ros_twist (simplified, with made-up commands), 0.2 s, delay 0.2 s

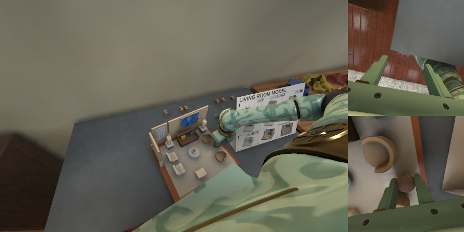R 272 -410 51, -1 -2 -100, -3 -100 2, 31. L 336 330 320, 0 0 -100, -21 -98 0, 70. Base. Head -30 49. Camera 108 -38 652, 57 -33 -75, -50 -86 0

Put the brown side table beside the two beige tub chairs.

right_twist: {linear: {x: 0.005, y: 0.000, z: 0.012}, angular: {x: -0.01, y: -0.01, z: 0.00}}
right_gripper: {position: 0.022}
left_twist: {linear: {x: 0.000, y: 0.000, z: 0.000}, angular: {x: 0.00, y: 0.00, z: 0.00}}
left_gripper: {position: 0.070}
cmd_vel: {linear: {x: 0.000, y: 0.000}, angular: {z: 0.00}}
head: {pan: 0.00, tilt: 0.00}
